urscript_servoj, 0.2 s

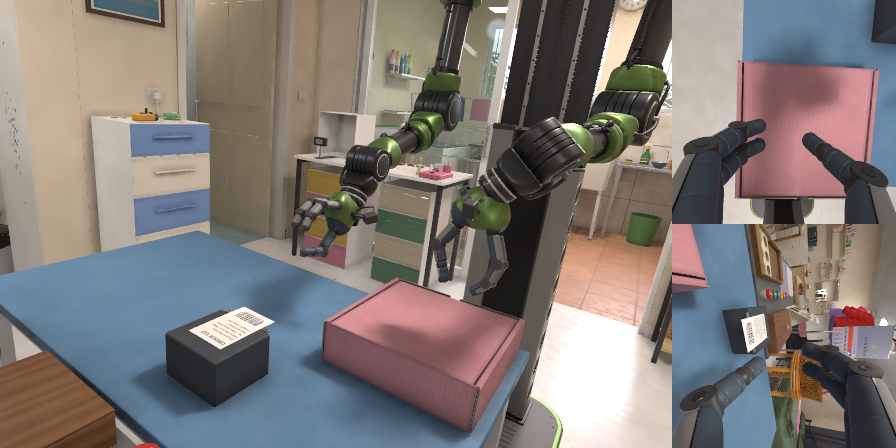R joints 1 1 75 1 -40 -1, 650 -225 941, 97 0 -24, 24 0 97, 39, tips 0 -29 145, 12 28 147, -12 28 147. L joints -11 13 74 41 -71 85, 584 52 926, 24 -3 -97, -4 -100 2, 39, tips 0 29 145, 12 -28 147, -12 -27 146. Torso joints 815. Base. Camera 1237 244 1188, -79 -54 -28, -58 81 8
servoj([0.0116, 0.0193, 1.3142, 0.0150, -0.7056, -0.0197]) # right
rq_move(176) # right
set_thumb([0.000, -0.029, 0.145]) # right
set_index([0.012, 0.028, 0.147]) # right
set_middle([-0.012, 0.028, 0.147]) # right
servoj([-0.1986, 0.2278, 1.2831, 0.7203, -1.2371, 1.4897]) # left
rq_move(176) # left
set_thumb([0.000, 0.029, 0.145]) # left
set_index([0.012, -0.028, 0.147]) # left
set_middle([-0.012, -0.027, 0.146]) # left
set_torso([0.815])
set_base([0.000, 0.000, 0.0000])

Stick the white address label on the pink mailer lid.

servoj([0.0120, 0.0193, 1.3159, 0.0152, -0.7074, -0.0202]) # right
rq_move(175) # right
set_index([0.012, 0.027, 0.147]) # right
set_middle([-0.012, 0.027, 0.147]) # right
servoj([-0.1989, 0.2206, 1.3452, 0.7081, -1.2793, 1.5275]) # left
set_middle([-0.012, -0.027, 0.147]) # left
set_torso([0.798])
set_base([0.000, 0.000, -0.0003])
